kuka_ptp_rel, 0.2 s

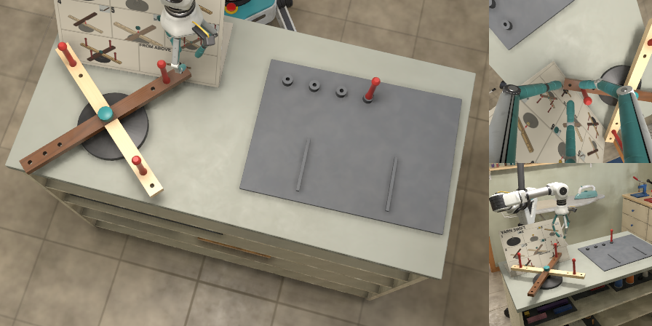R joints 141 64 -118 114 110 -97 150, 513 -370 208, 0 -4 -100, -25 -97 4, 37, tips 0 -25 199, 21 12 199, -22 13 199. Torso joints 282. Base. Camera 1131 -543 1422, -26 13 -96, 47 88 -1

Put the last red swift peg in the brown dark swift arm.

PTP_REL {A1 -2.49, A2 -5.83, A3 0.74, A4 -2.24, A5 1.05, A6 3.34, A7 0.00}
